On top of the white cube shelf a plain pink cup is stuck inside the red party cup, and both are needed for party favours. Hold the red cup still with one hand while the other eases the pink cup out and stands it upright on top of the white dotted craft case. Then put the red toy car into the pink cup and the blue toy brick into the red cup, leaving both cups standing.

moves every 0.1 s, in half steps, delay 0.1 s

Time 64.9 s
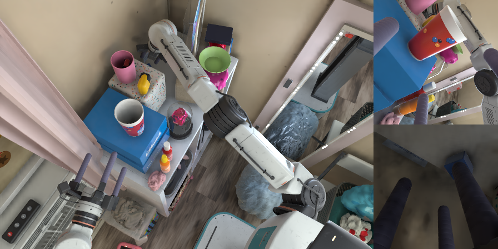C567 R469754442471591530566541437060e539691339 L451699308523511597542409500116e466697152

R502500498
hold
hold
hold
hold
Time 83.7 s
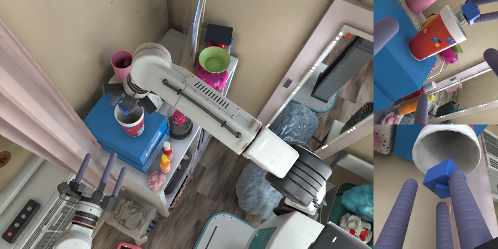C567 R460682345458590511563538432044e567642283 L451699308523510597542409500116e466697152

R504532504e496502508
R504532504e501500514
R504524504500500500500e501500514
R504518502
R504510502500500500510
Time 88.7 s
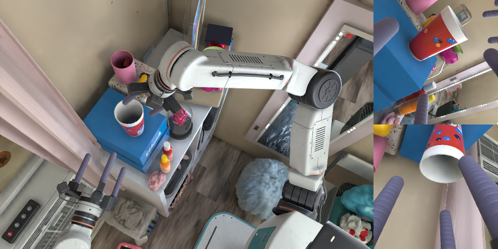C567 R477675343451586513563545437093e596657347 L451699308524510597542409500116e466697152

R597512521509490516500e599554551
R592520525509490514500e593566547
R586526529507492512500e585576543
R582528531507492512500e578584540
R580528534509492512500e570590534
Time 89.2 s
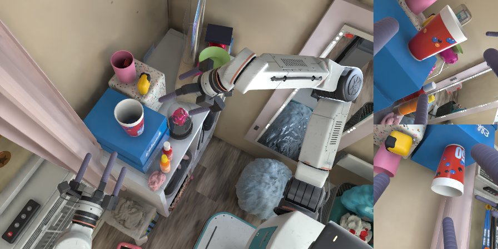C567 R502679350437577515561559447112e624674361 L451699308523511597542409500116e466697152

R576530534509494510500e562594529
R572532534507494510500
R566534534507494510500
R560536537507494510500
R558536537507496510500
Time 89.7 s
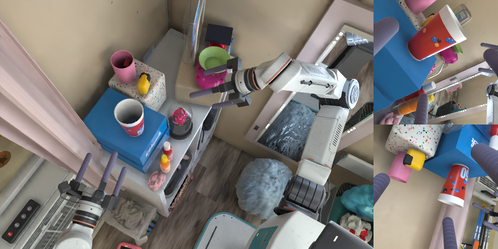C567 R522688360428567516556570456112e642702368 L451699308524511597542409500116e466697152

R560538539509496512500
R562538541509496512500e539610486
R562542543509496512500e550598469
R569554550511496513500e563610452
R579562560513496517500e574624434
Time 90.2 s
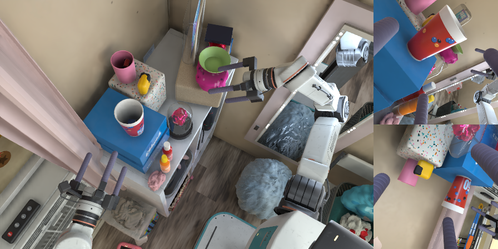C567 R536699370420558516550578463112e651730367 L451699308523511597542409500116e466697152

R580560562511496517500e576606422
R567560554511496515500e564588420
R555558551511496515500e550576423
R547560549511496517500e534578424
R545566554513496519500e512590425
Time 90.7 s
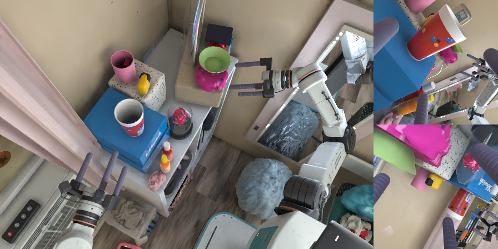C567 R554716387411542518537589474112e669758347 L452699308524511597542409500116e466697152

R543570554513496521500e490598430
R539576554513496521500e472600433
R531578552515496523500e472582437
R516574543515496521500e477562445
R508568536513498519500e474552457
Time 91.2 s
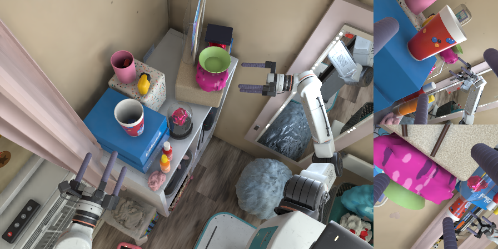C567 R564737402404520519517598487112e666784327 L451699308523511597542409500116e465697153

R502560528511498519500e500522462
R493558524511500519500e530490468
R491560523513500519500e533482478
R493552518511500517500e517490489
R491538513507502514500e506498496
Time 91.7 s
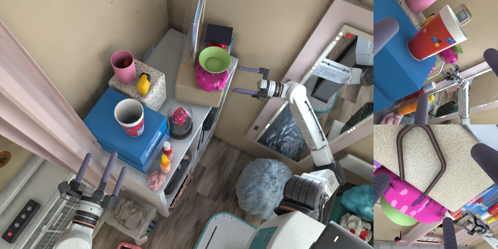C567 R563754410402499518499600498112e668788317 L451699308523511597542409500116e465697152

R492520506504502508500
hold
R500498496
hold
hold
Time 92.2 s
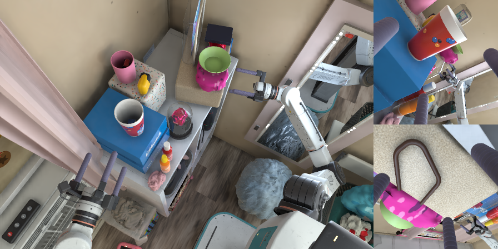C567 R561759412402494519494600501112e668789316 L451699308523511597542409500116e466697153

hold
R500496496
R498494492
hold
hold
hold
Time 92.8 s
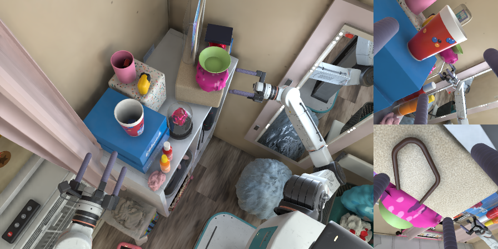C567 R561758412402494519494600501112e668789316 L451699308523511597542409500116e466697153

R484498501e509482518
R468498504e514468531
R462498506e512468531
R464498504500504500500e510472528
R468500500500506500500e513472519
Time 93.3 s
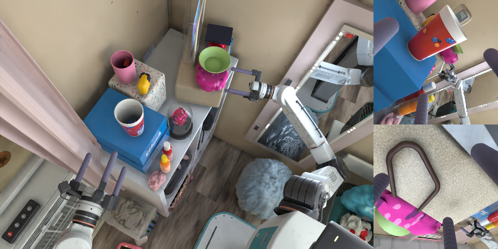C567 R555758413402494519494600501112e671784321 L451699308523511597542409500116e465697153

R472498498502508500500e515472517
R472496496502512500500e517470515
R472496494500514500500e517470513
R471498492500512500500e511476511
R471498492500512500500
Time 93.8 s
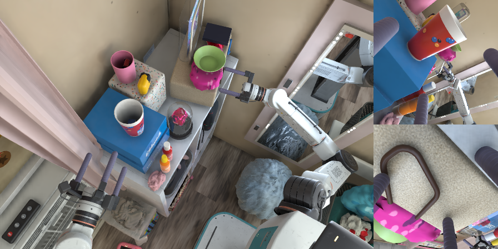C567 R547759413404494528494600502112e675776325 L451699308523511597542409500116e466697152

R471498492500512500500
R473498489500512500500
R473496489500512500500
R473496491500510500500
R473496491500510500500
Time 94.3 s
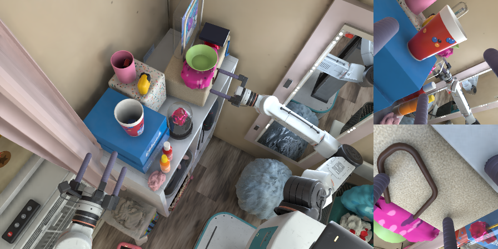C567 R539759411408494538495600502112e677769329 L451699308523511597542409500116e466697153

R473498491500510500500
R475498491500510500500
R480498493500508500500
R486498493500506500500
R492498494
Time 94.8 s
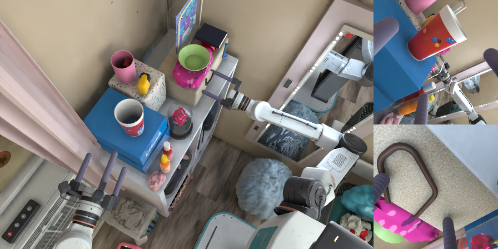C567 R532759410412494547495600502112e677760337 L451699308523511597542409500116e466697153

R496498496
hold
hold
hold
R519480481
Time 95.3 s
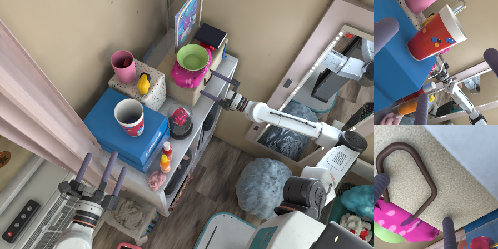C567 R531759409412495548495600502112e676758339 L451699308523511597542409500116e466697153

R540460466500500500480
R542444456500498498500
R529434454500496496500e535436480
R515430455500496496500e525434489
R504428456500494496500e516430497
